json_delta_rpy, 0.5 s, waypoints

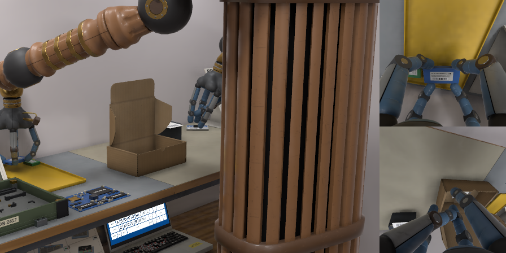R 595 -193 965, 17 30 -94, 29 89 34, 0, tips 0 27 160, 32 6 190, -1 36 190, -32 3 190. L 830 416 847, 0 0 -100, -96 29 0, 58, tips 0 39 178, 39 1 178, -1 -39 178, -40 -2 178. Base. Camera -1118 915 1412, 83 -51 -23, -52 -85 1

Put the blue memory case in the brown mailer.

{"right": {"position": {"x": 0.0, "y": -0.4, "z": -0.3}, "thumb": {"thumb_x": 0.0, "thumb_y": 0.7, "thumb_z": -0.7}, "index": {"index_x": -0.1, "index_y": 0.1, "index_z": 0.0}, "middle": {"middle_x": 0.0, "middle_y": -1.6, "middle_z": -0.7}, "ring": {"ring_x": -0.3, "ring_y": -0.3, "ring_z": 0.0}}, "left": {"position": {"x": 0.0, "y": 0.1, "z": 18.6}, "rotation": {"roll": -0.1, "pitch": 0.0, "yaw": 0.5}, "grip": 0.22, "thumb": {"thumb_x": 0.0, "thumb_y": -8.2, "thumb_z": -3.0}, "index": {"index_x": -10.0, "index_y": -4.0, "index_z": -4.0}, "middle": {"middle_x": 4.0, "middle_y": 11.0, "middle_z": -4.1}, "ring": {"ring_x": 12.0, "ring_y": 6.0, "ring_z": -4.0}}, "base": {"forward": 0.3, "left": -0.1, "turn_left": 0.0}}
